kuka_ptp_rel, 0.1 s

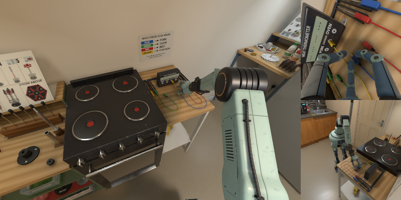R joints 14 50 79 89 23 70, 733 -89 36, 70 21 -69, -65 -21 -73, 25, tips 0 -21 147, 17 10 147, -18 10 146. Torso joints 278. Base. Camera 52 202 668, 68 -6 -73, -9 -100 0

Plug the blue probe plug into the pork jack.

PTP_REL {A1 -0.05, A2 -0.18, A3 0.87, A4 1.70, A5 0.00, A6 -1.80}
